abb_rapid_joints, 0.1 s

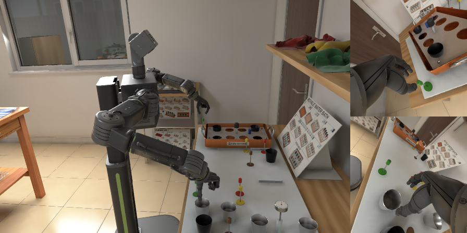R joints 80 122 -101 105 130 -56 -80, 250 -519 111, 1 0 -100, 73 69 1, 66, tips 13 0 105, 20 78 106, 6 79 106, -8 34 55, -18 33 50. L joints 73 82 -86 134 49 -59 57, 431 276 129, 0 0 -100, -99 11 1, 27, tips 13 -20 104, 20 -60 105, 5 -59 105, -8 -34 56, -18 -33 50. Torso joints 752. Base. Camera 61 -1298 709, 11 93 -35, 99 -14 -6
T_ROB_R: MoveAbsJ [79.8,121.5,-101.4,104.9,129.8,-55.8,-79.7], vmax, fine, tool0;
T_ROB_R: g_MoveTo 65.9;
T_ROB_R: Set_thumb [13.0,-0.1,104.6];
T_ROB_R: Set_index [20.4,78.2,105.5];
T_ROB_R: Set_middle [5.5,78.7,105.8];
T_ROB_R: Set_ring [-8.5,33.8,55.4];
T_ROB_R: Set_little [-18.1,32.7,49.6];
T_ROB_L: MoveAbsJ [72.9,82.1,-86.4,133.8,48.5,-58.7,57.0], vmax, fine, tool0;
T_ROB_L: g_MoveTo 27.4;
T_ROB_L: Set_thumb [12.7,-19.6,104.1];
T_ROB_L: Set_index [20.2,-60.1,105.3];
T_ROB_L: Set_middle [5.0,-59.2,105.1];
T_ROB_L: Set_ring [-8.3,-33.8,55.6];
T_ROB_L: Set_little [-17.5,-32.7,50.0];
Set_torso [751.5];
Set_base [0.0,0.0,0.0];

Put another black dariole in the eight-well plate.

T_ROB_R: MoveAbsJ [82.2,119.6,-102.6,90.2,133.5,-64.9,-89.5], vmax, fine, tool0;
T_ROB_R: g_MoveTo 65.6;
T_ROB_R: Set_thumb [13.1,0.0,104.6];
T_ROB_R: Set_index [20.4,78.4,105.5];
T_ROB_R: Set_middle [5.5,78.8,105.9];
T_ROB_R: Set_ring [-8.5,33.9,55.5];
T_ROB_R: Set_little [-17.9,32.6,49.6];
T_ROB_L: MoveAbsJ [72.9,82.0,-86.4,133.8,48.5,-58.7,57.0], vmax, fine, tool0;
T_ROB_L: Set_thumb [12.5,-19.1,104.3];
T_ROB_L: Set_index [20.1,-60.3,105.3];
T_ROB_L: Set_middle [4.9,-59.2,105.0];
T_ROB_L: Set_ring [-7.7,-33.9,55.3];
T_ROB_L: Set_little [-18.0,-33.0,49.5];
Set_base [-0.1,-0.2,0.0];
